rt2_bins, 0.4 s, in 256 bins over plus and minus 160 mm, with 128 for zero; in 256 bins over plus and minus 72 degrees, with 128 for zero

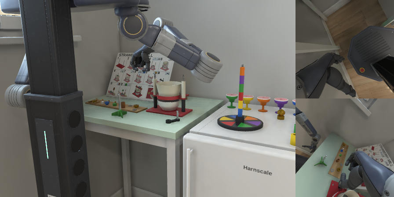R 328 -106 1054, -1 4 -100, 25 97 4, 14, tips 17 27 107, 17 68 108, 6 44 74, -10 40 66, -21 39 60. L 87 194 578, -67 -6 -74, -74 -6 67, 96, tips 15 12 123, 21 -106 124, 4 -106 125, -13 -107 122, -28 -104 102. Base. Camera -786 -679 1218, 88 43 -23, 43 -90 -3

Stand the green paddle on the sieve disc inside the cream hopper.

0 98 170 108 129 126 155 223 129 129 128 128 126 128 128 128 128 128 128 128 128 128 128 128 128 128 128 128 128 0 128 128 128 128 128 128 128 128 128 128 128 128 128 128 128 128 128 128
